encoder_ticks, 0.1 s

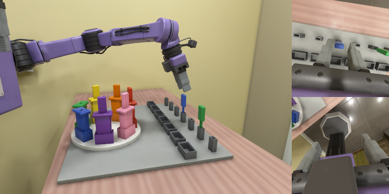R joints 152 44 70 116 100 117 -153, 334 -130 1177, 0 0 -100, 0 -100 0, 94. L joints 106 38 78 66 -66 -94 -103, 690 300 1025, 35 13 -93, 34 -94 0, 36. Torso joints 720. Base. Camera 646 -385 1174, -14 95 -27, 99 14 -1
3782,2545,2842,3370,3190,3377,312,94,3253,2479,2931,2804,1301,983,874,36,720,0,0,2048

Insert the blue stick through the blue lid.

3782,2545,2842,3370,3190,3378,312,94,3245,2483,2926,2812,1289,999,875,36,720,0,0,2048
